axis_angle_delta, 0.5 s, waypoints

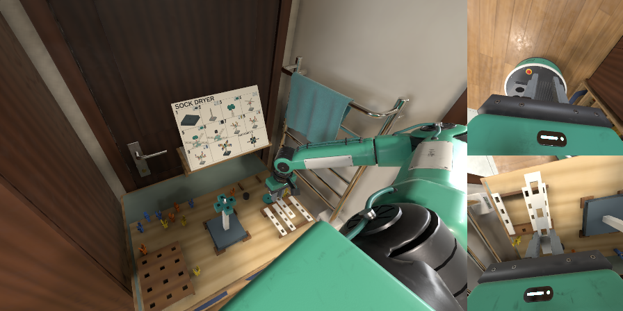R 415 -505 976, 1 0 -100, 17 98 1, 21. L 4 401 704, 0 0 -100, 100 3 0, 30. Base. Head -38 42. Camera 117 -53 1657, 59 -46 -66, -61 -79 0

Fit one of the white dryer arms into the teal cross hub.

right position: 1.3 10.9 8.4; rotation: 0.72 0.69 0.00 0.3; gripper: 1.0
left position: 0.0 0.0 0.0
base: 0.0 0.0 0.0
head: 0.1 0.1
